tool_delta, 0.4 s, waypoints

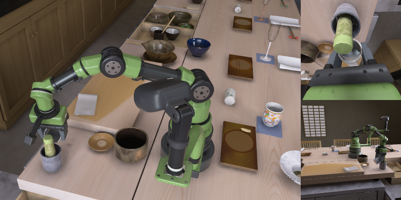R -258 659 733, 1 98 20, -100 0 8, 52. Camera 1683, 3 58 82, 100 -6 0

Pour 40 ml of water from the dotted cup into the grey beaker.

R504500499500484500490
